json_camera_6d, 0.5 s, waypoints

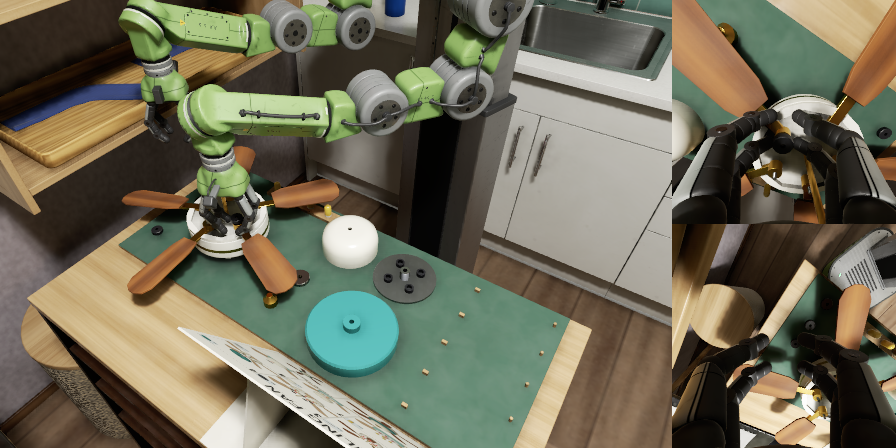R -358 -207 1117, 3 73 69, 100 -2 -2, 31, tips 19 -24 146, 18 23 147, -18 24 146, -18 -23 147. L -205 -2 988, 3 73 69, -99 -7 11, 15, tips 19 16 146, 18 -15 146, -18 -19 147, -18 18 147. Base. Camera 786, -3 -72 -69
{"right": {"position": [-0.358, -0.207, 1.117], "rotation": [0.000, -0.688, 0.726, 1.000, -0.022, -0.020], "gripper": 0.031, "thumb": [0.019, -0.024, 0.146], "index": [0.018, 0.023, 0.147], "middle": [-0.018, 0.024, 0.146], "ring": [-0.018, -0.023, 0.147]}, "left": {"position": [-0.205, -0.002, 0.988], "rotation": [-0.129, 0.685, -0.717, -0.991, -0.067, 0.114], "gripper": 0.015, "thumb": [0.019, 0.016, 0.146], "index": [0.018, -0.015, 0.146], "middle": [-0.018, -0.019, 0.147], "ring": [-0.018, 0.018, 0.147]}, "base": [0.000, 0.000, 0.000]}

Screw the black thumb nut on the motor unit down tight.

{"right": {"position": [-0.359, -0.207, 1.117], "rotation": [0.000, -0.688, 0.726, 1.000, -0.022, -0.020], "gripper": 0.031, "thumb": [0.019, -0.024, 0.146], "index": [0.018, 0.023, 0.147], "middle": [-0.018, 0.024, 0.146], "ring": [-0.018, -0.023, 0.146]}, "left": {"position": [-0.204, -0.001, 0.988], "rotation": [-0.050, 0.687, -0.725, -0.998, -0.013, 0.056], "gripper": 0.033, "thumb": [0.019, 0.025, 0.147], "index": [0.018, -0.024, 0.147], "middle": [-0.018, -0.025, 0.147], "ring": [-0.018, 0.025, 0.147]}, "base": [0.000, 0.000, 0.000]}
